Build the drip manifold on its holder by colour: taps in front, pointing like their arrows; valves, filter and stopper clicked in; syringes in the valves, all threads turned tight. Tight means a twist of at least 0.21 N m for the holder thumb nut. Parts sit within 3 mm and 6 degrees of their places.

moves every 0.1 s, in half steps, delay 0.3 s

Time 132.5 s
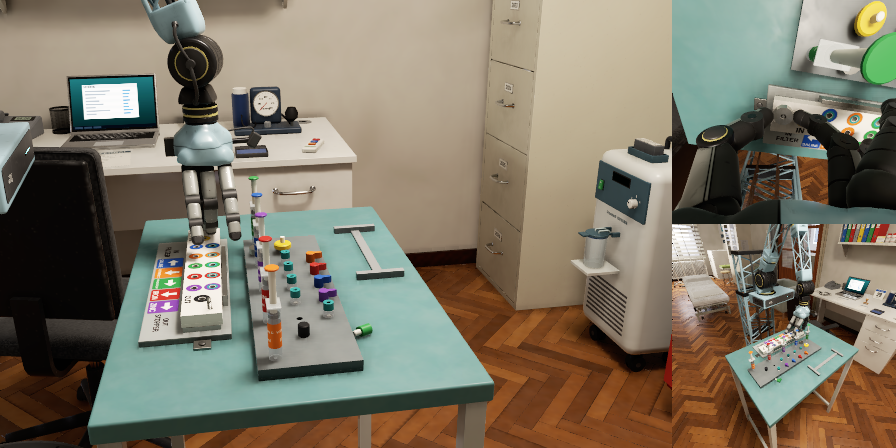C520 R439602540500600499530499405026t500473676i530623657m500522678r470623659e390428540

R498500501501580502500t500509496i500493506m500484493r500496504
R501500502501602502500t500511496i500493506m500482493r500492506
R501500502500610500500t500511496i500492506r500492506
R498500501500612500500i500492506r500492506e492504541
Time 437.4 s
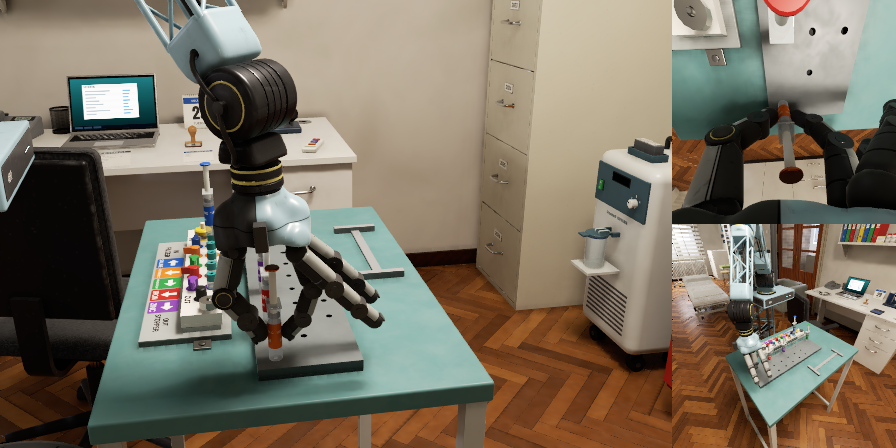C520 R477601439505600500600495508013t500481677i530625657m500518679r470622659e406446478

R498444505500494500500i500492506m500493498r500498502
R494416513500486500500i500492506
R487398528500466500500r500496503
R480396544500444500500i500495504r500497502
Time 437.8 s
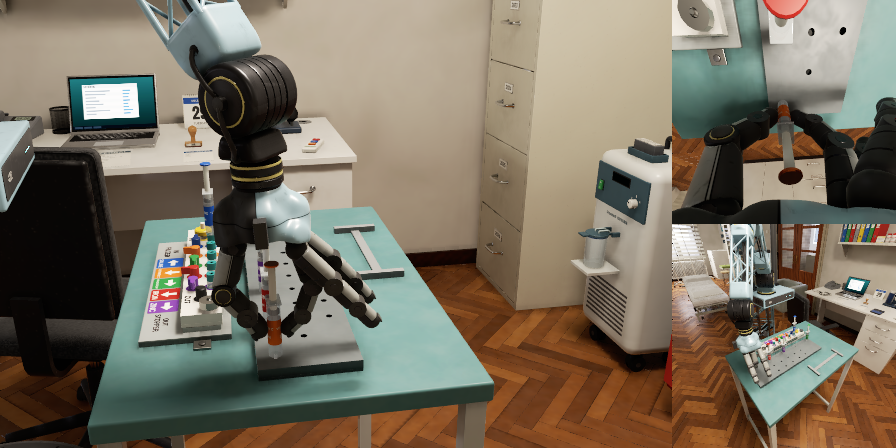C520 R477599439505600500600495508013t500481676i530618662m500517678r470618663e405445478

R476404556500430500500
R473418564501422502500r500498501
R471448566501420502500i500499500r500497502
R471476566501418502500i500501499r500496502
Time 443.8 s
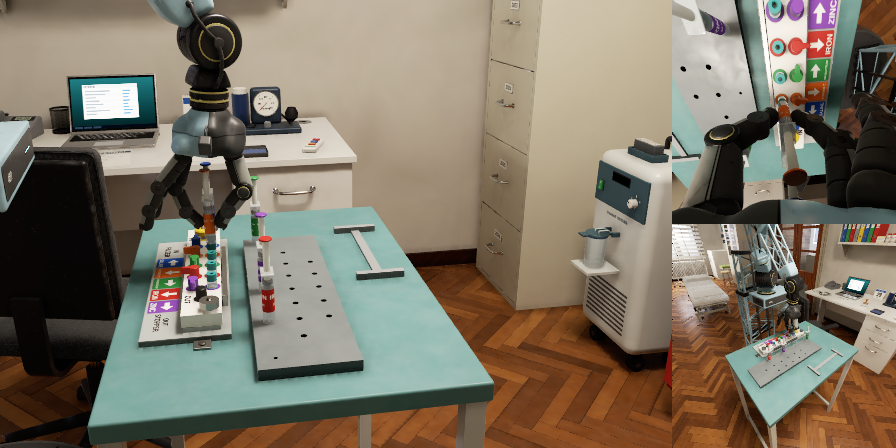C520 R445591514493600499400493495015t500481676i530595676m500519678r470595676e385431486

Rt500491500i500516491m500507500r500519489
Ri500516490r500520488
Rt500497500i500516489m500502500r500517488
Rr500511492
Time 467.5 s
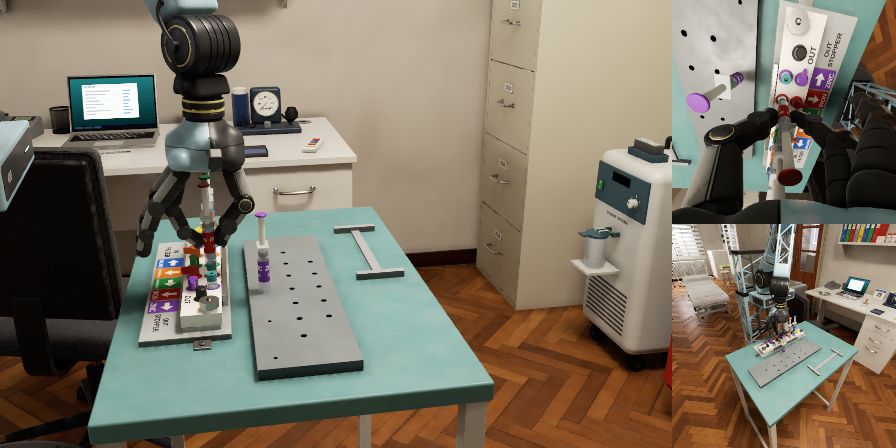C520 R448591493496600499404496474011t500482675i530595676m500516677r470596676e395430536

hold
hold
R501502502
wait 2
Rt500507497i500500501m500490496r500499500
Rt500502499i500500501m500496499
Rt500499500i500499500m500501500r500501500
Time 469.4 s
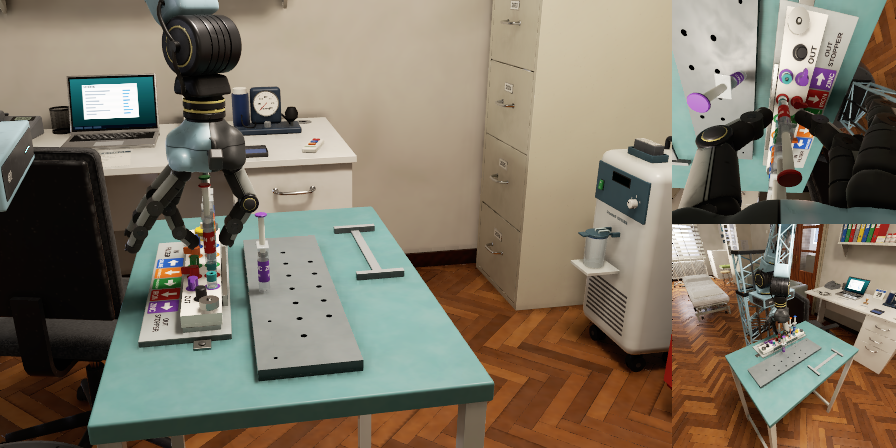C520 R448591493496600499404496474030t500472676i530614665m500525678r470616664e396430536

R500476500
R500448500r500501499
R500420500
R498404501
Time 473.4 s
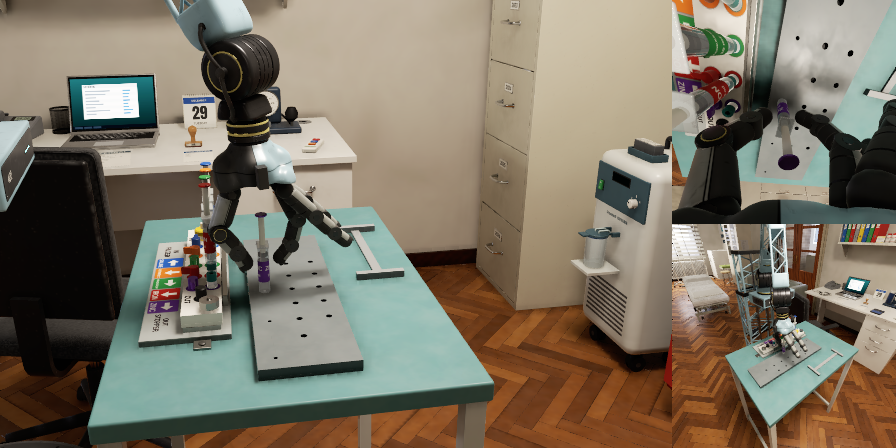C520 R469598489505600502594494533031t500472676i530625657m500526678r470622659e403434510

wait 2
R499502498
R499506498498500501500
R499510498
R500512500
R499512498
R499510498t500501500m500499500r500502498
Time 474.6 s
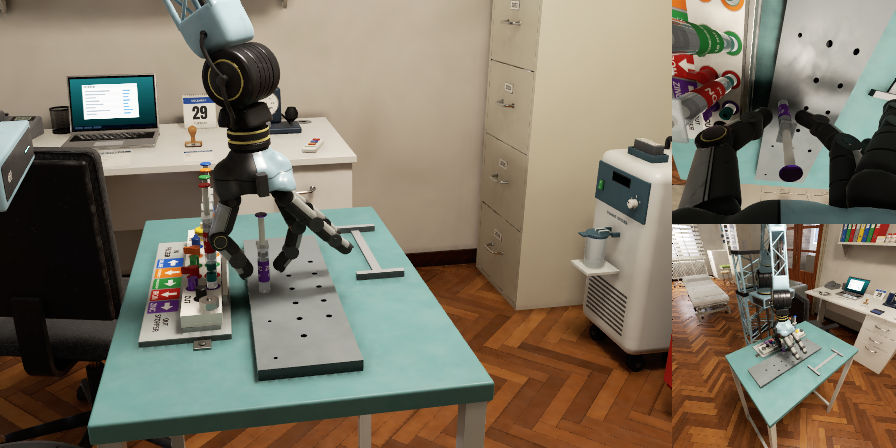C520 R469601488505600501594495533030t500472676i530625657m500525678r470622659e405436509

Rt500504500m500495500
Rt500504500m500495500
Rt500504500m500495500
Rt500504500m500499500
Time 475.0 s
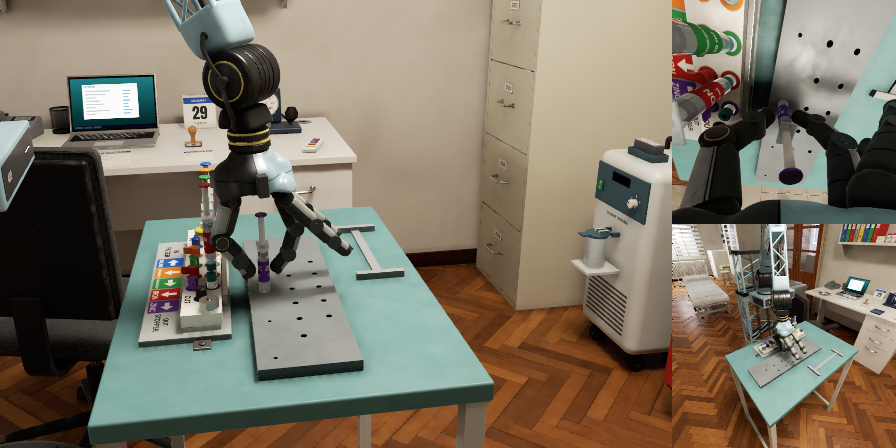C520 R469601488505600501594495533019t500477675i530625657m500519678r470621660e405436509

Rt500501499i500498501m500496498r500502498
R500498500t500502499i500493506m500494498r500499501
R500490500t500503499i500493506m500493498r500497502
R500476500i500494505r500497503
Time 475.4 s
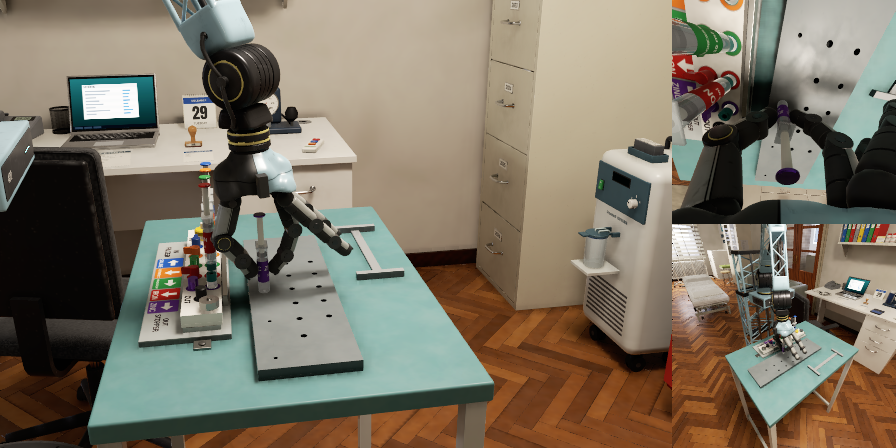C520 R469601488505600501594495533014t500480676i530625657m500517679r470621660e405436509

R498446501500506500500i500492506r500497502
R496416500500514500500i500492506r500495504
R491398499500534500500i500493505
R488396496500556500500i500495503r500495503
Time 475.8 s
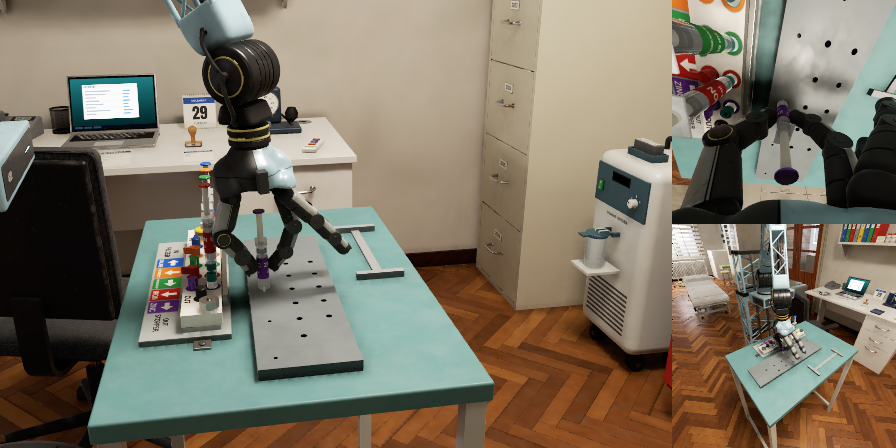C520 R469598488505600501594495533013t500480676i530617663m500516678r470618663e401433511

R486406497500570500500r500498501
R483420496501578502500r500499501
R483450496501580502500r500496502
R485478493500580500500r500497502
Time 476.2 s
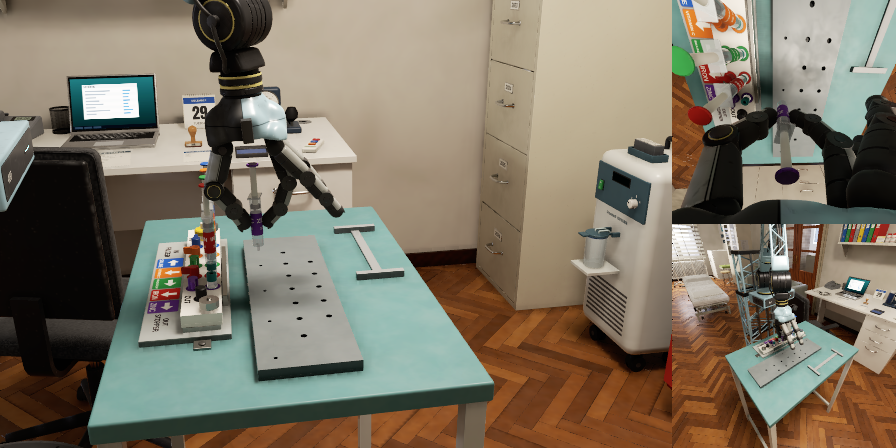C520 R467579488506600500599494509013t500480676i530609669m500516678r470613667e389426516

R485496493500580500500r500500499
R483500496500580500500r500499500
R483502496501580502500
R483500496500580500500
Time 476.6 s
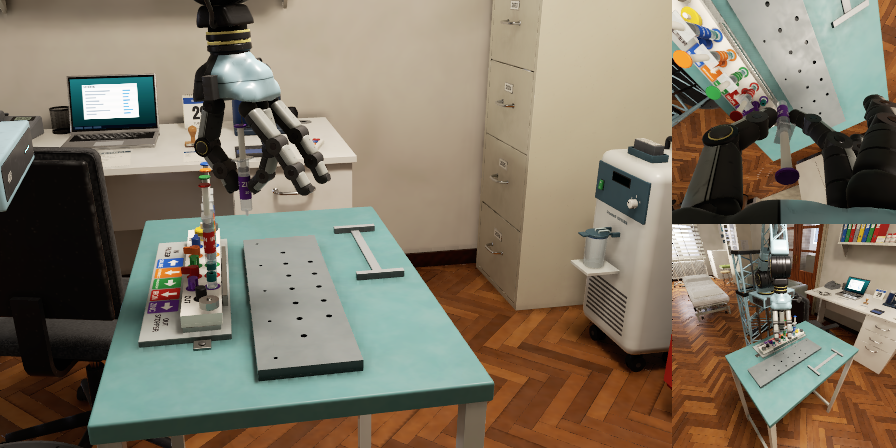C520 R463568486505600497584494447013t500480676i530608669m500516678r470609669e380422523

R483500496500580500500
R483500496500580500500
R483500496500580500500
R485500495500580500500
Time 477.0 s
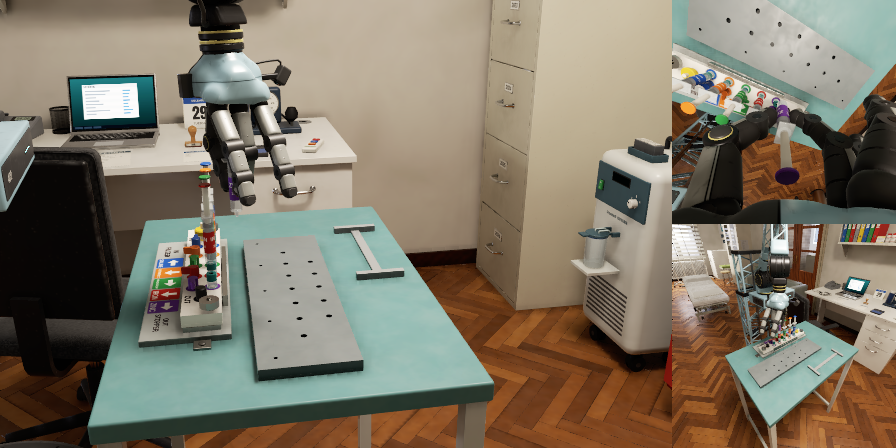C520 R460568485503600495547494412013t500480676i530608669m500516678r470608669e380422527

R483500494500580500500
R483500494501580502500
R483502496501580502500
R485508495500580500500
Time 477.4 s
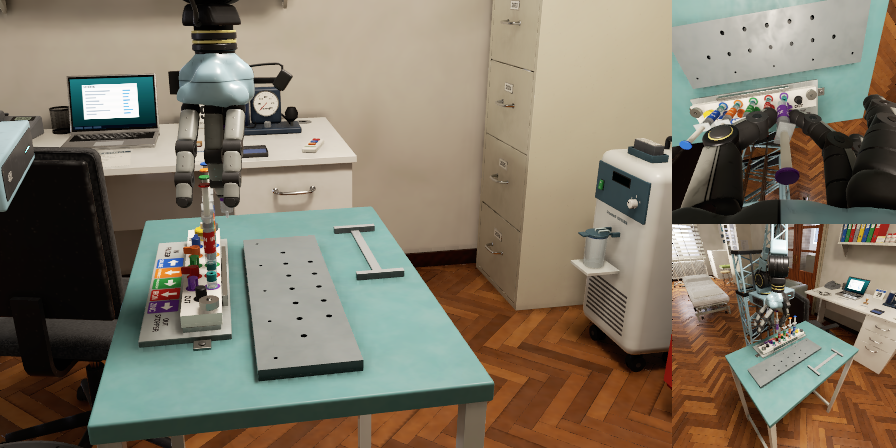C520 R456568484500600494482494402013t500480676i530608669m500516678r470608669e381422532

R485530495500580500500
R485552493500576500500
R490568495498564501500
R492572496498548501500
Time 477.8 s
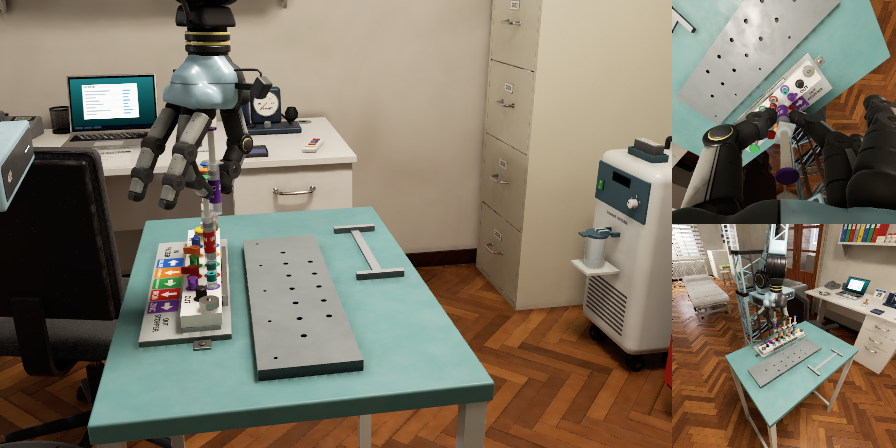C520 R453568483497600496435495424013t500480676i530608669m500516678r470608669e383424535

R493554498500528500500
R497530499
R499510498
hold
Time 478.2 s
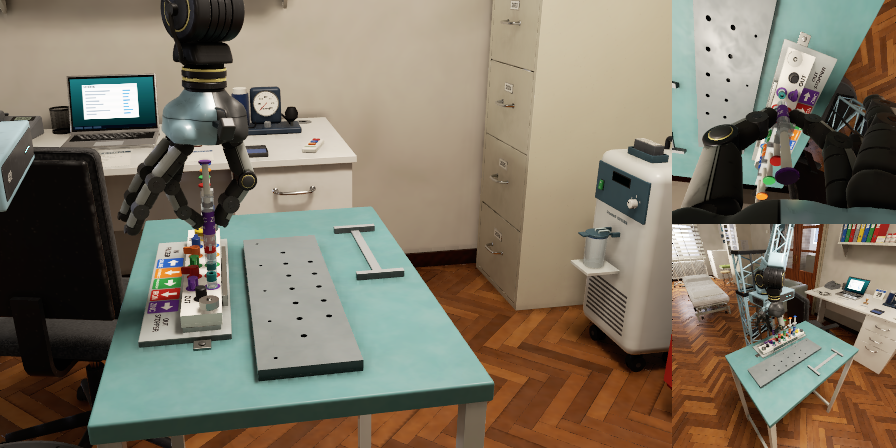C520 R450581482495600497407494463013t500480676i530608669m500516678r470608669e395430540

R500500500500500500500
hold
hold
hold
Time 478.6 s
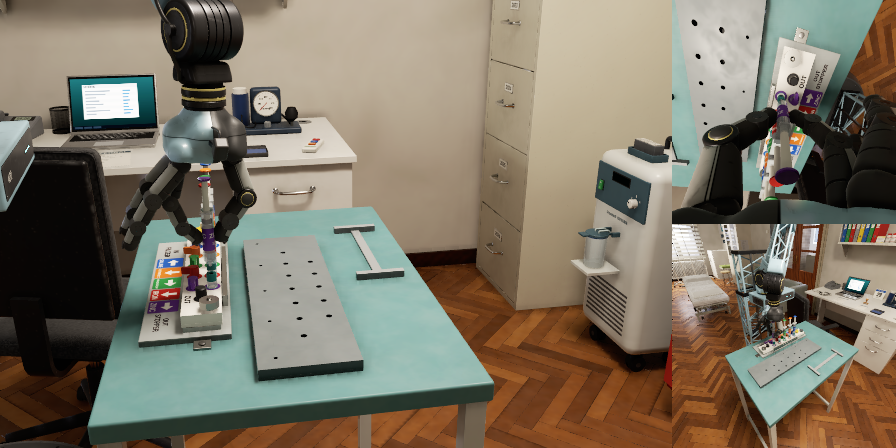C520 R450585482495600498406494467013t500480676i530608669m500516678r470608669e398432540

R500502500502498499500t500506498i500499501m500491496r500499501
R500506500501496497500t500509497i500496503m500486494r500496503
R500508500501494497500t500510497i500492505m500485494r500493504
R498510501r500492505
R498512501i500495503r500493504
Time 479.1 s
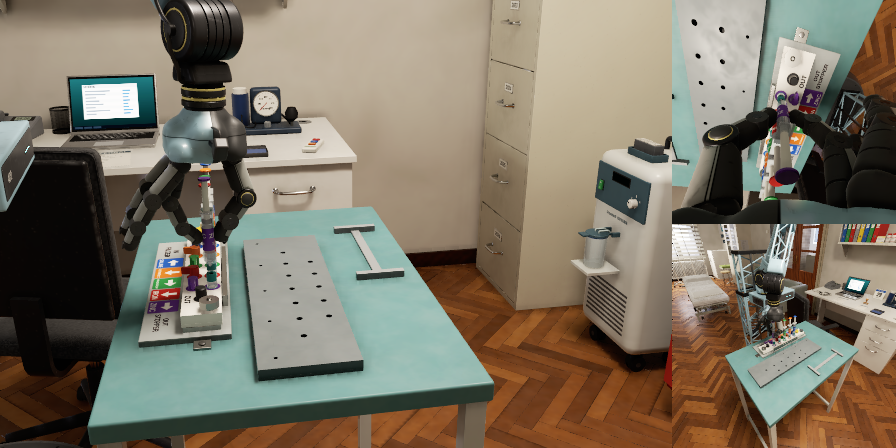C520 R450586482495600498406495466012t500480676i530608669m500515678r470608669e398432539

R499512503i500496502r500494503
R499510503
R498510501
R500510500i500498501r500498501
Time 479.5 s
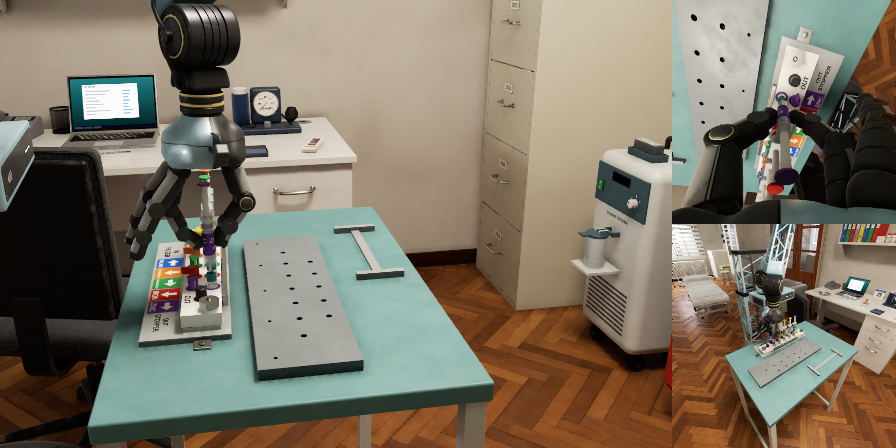C520 R450588482496600498407496464011t500481676i530600674m500515678r470599674e399432538

R500510500
R500508500
R500508500
R500508500
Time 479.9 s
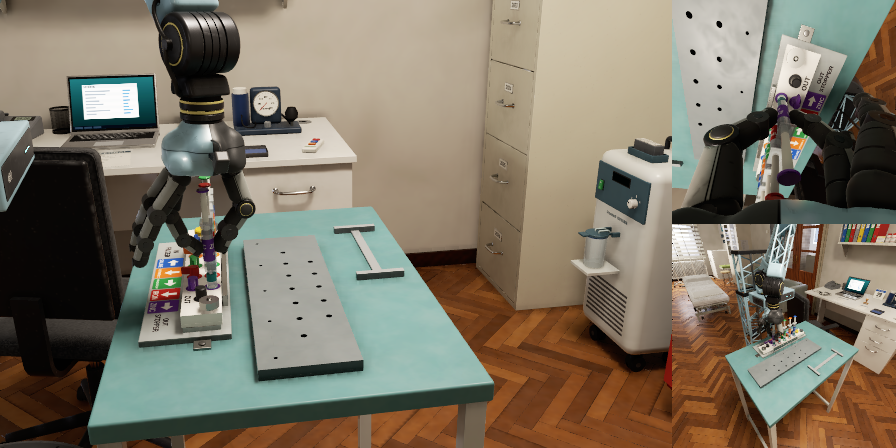C520 R450590482496600498407496464011t500481676i530598675m500515678r470596676e401433538

R498508501
hold
hold
hold
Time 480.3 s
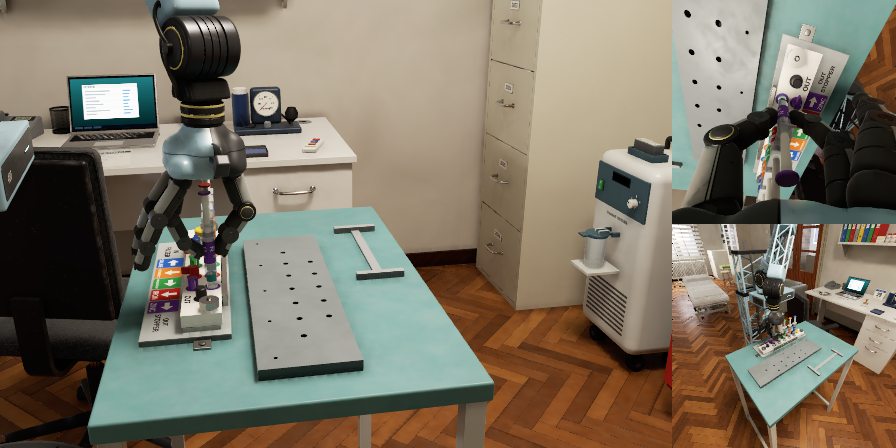C520 R450591482496600498407496464011t500481676i530597676m500515678r470595676e401433538

R499508498
R501506497
R501502497
R499498498t500506498i500499500m500489496
Rt500502499m500496499
R499498498t500500499i500501500m500501500
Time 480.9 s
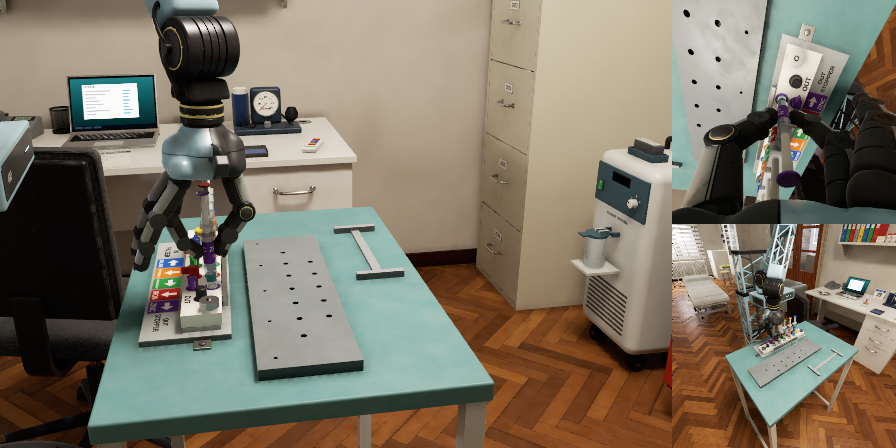C520 R450591482496600498407496464011t500481676i530597676m500515678r470595676e401434538

Rt500499500i500501500
hold
Rt500499500m500500499
Rt500497500m500502500
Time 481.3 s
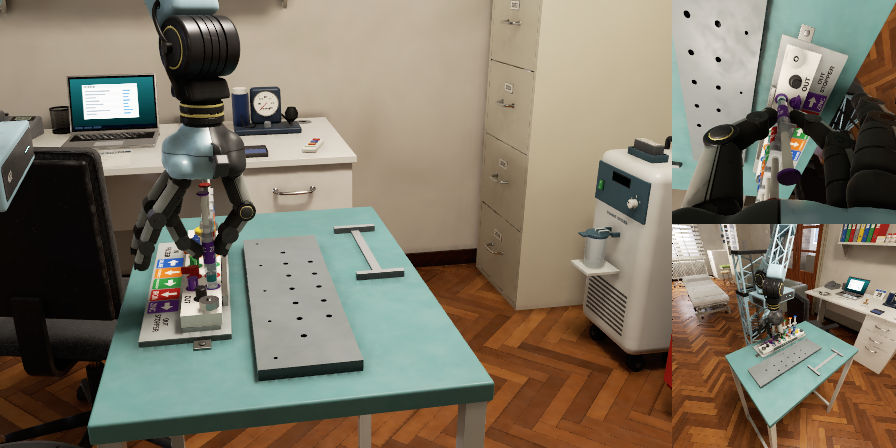C520 R449591482496600498407496464013t500480676i530597676m500516678r470595676e401433538

Rt500493500i500509495m500508500r500510495
Rt500492500i500515491m500509500r500517491
Rt500495500i500520487r500519489
Ri500515490m500503500r500515489
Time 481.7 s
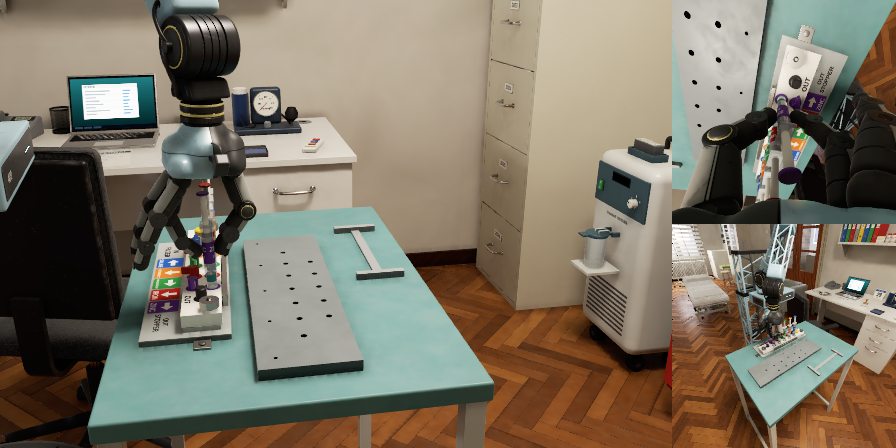C520 R449590482496600498407496464016t500478676i530597676m500518678r470595676e401433538

Ri500513490r500511491
R500498500t500498500m500502500r500510492
R500492500t500495500i500504496m500505500
R500480500t500493500i500503497m500507500r500504497
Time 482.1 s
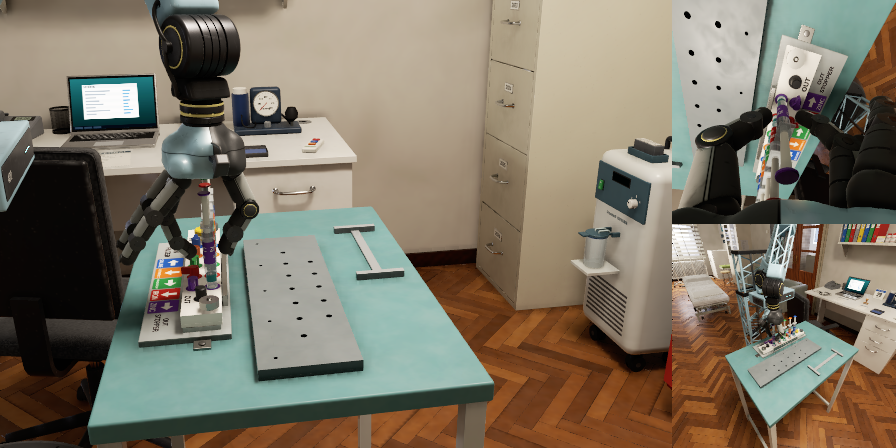C520 R449590482496600498407496464031t500472676i530616664m500526678r470614666e401433538

R498454501i500504496
R499430503
R498412501
R500404500
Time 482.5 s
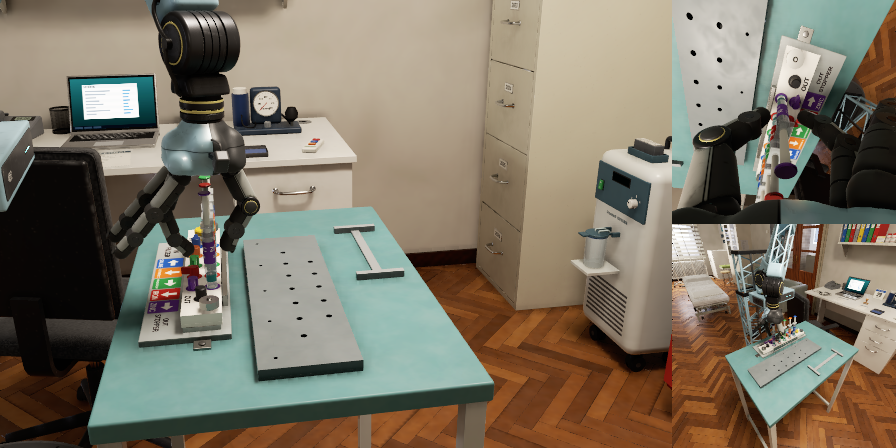C520 R449587482496600498407496464041t500467676i530621660m500531678r470624657e397431538

R504402505
R506404515500500500500
R508412527501500497500
R510424537
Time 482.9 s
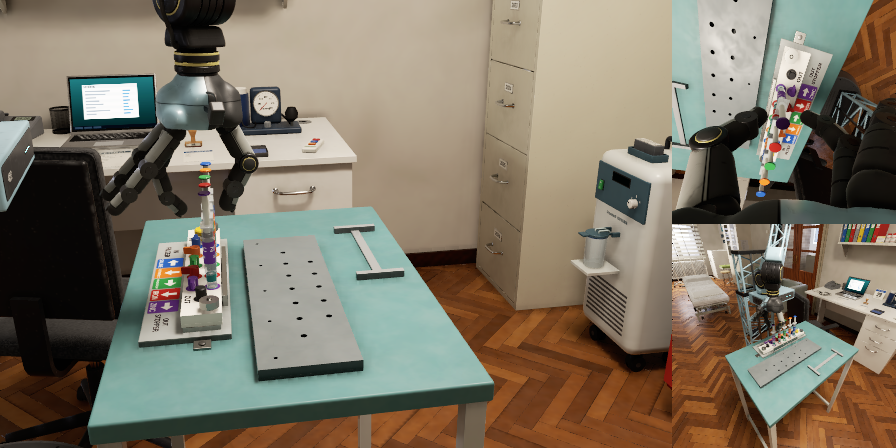C520 R449571482496600499407496464045t500465676i530622660m500533678r470625657e386425539

R510452539501500497500
R514478537503500497500
R510500526
R506510515
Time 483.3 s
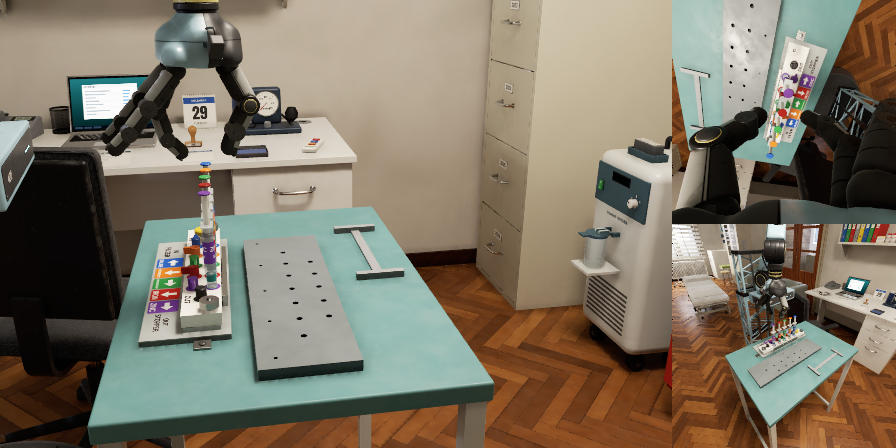C520 R451553487498600499407498464045t500465676i530622660m500533678r470625657e370419537

R503512507
R501508504
R500504500
hold
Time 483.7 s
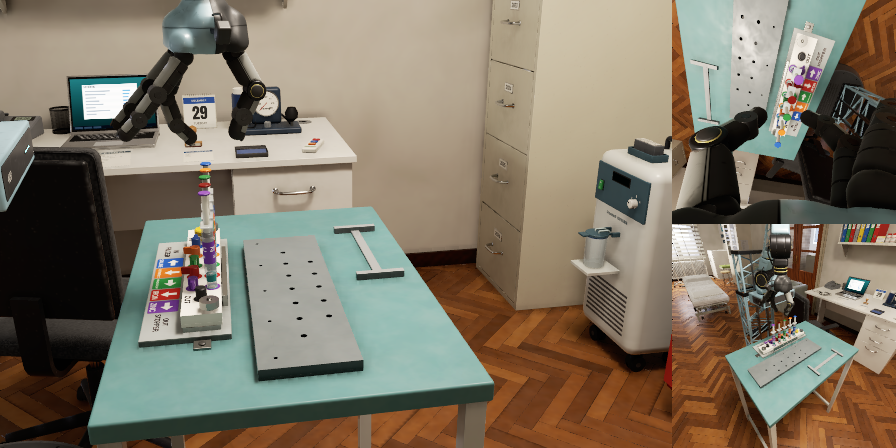C520 R453551493500600500407500464045t500465676i530622660m500533678r470625657e368418537

hold
hold
hold
hold
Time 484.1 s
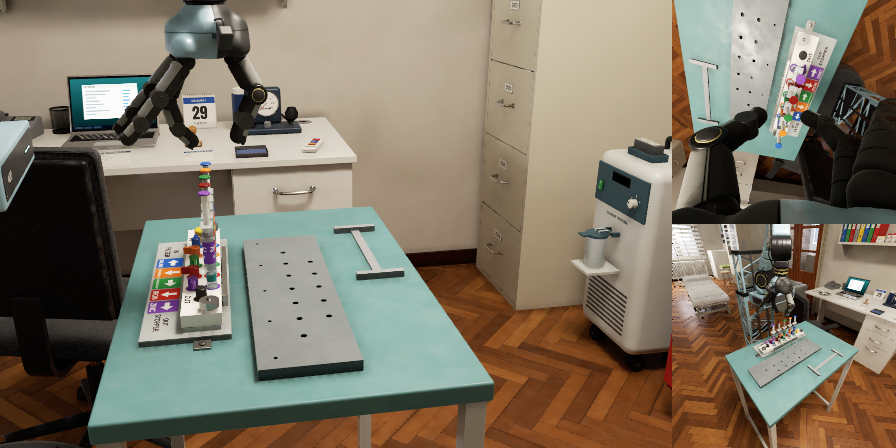C520 R453552493500600500407500464045t500465676i530622660m500533678r470625657e369419538

hold
hold
hold
hold
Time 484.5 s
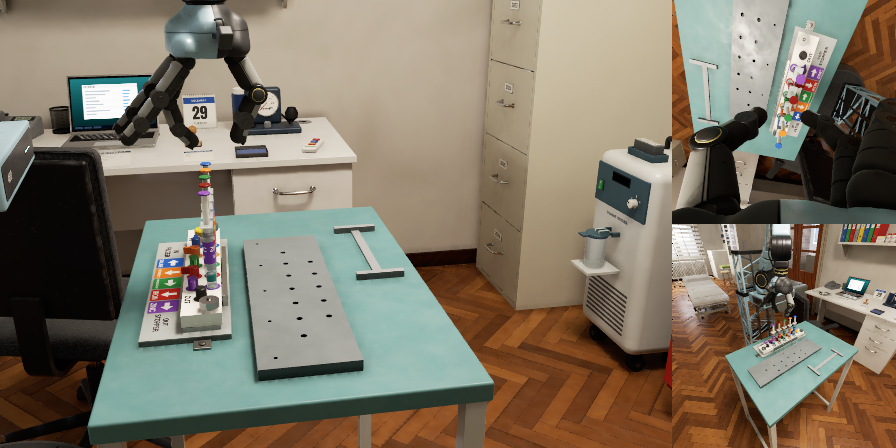C520 R453552493500600500407500464045t500465676i530622660m500533678r470625657e368419538

hold
hold
hold
hold
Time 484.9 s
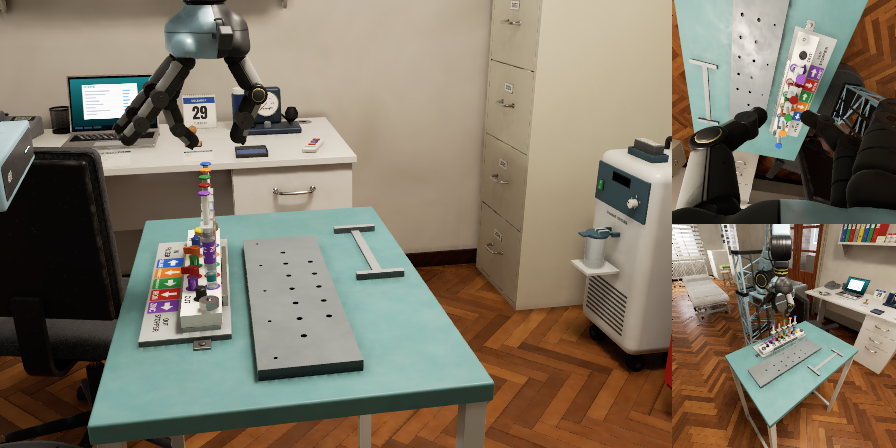C520 R453552493500600500407500464045t500465676i530622660m500533678r470625657e368419538

done
